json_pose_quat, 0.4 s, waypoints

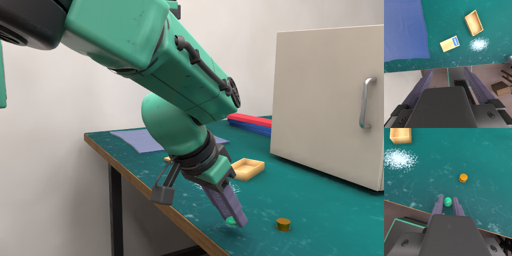R 443 -251 32, 56 12 -82, 20 -98 0, 23. L 504 151 285, 0 0 -100, 0 -100 0, 80. Camera 109 -698 296, 48 85 -20, 87 -49 1
{"right": {"position": [0.443, -0.251, 0.032], "rotation": [0.031, -0.949, -0.096, -0.299], "gripper": 0.023}, "left": {"position": [0.504, 0.151, 0.285], "rotation": [0.001, -1.000, 0.000, 0.001], "gripper": 0.080}}

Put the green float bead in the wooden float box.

{"right": {"position": [0.488, -0.195, 0.068], "rotation": [0.033, -0.949, -0.100, -0.298], "gripper": 0.020}, "left": {"position": [0.503, 0.151, 0.285]}}
